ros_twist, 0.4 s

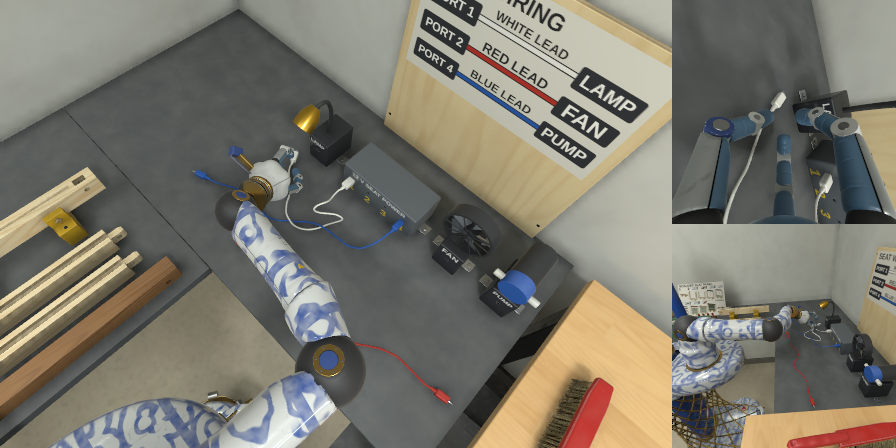R 659 369 50, 75 36 -56, 62 -67 41, 30, tips 0 -23 146, 20 12 147, -19 11 147. Base. Camera 340 -65 826, 34 29 -90, 71 -70 4

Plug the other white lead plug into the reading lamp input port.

twist: {linear: {x: -0.002, y: 0.004, z: -0.002}, angular: {x: -0.01, y: 0.04, z: 0.13}}
gripper: {position: 0.029}
thumb: {thumb_x: 0.000, thumb_y: 0.000, thumb_z: 0.000}
index: {index_x: 0.000, index_y: 0.000, index_z: 0.000}
middle: {middle_x: 0.000, middle_y: 0.000, middle_z: 0.000}
cmd_vel: {linear: {x: 0.000, y: 0.000}, angular: {z: 0.000}}
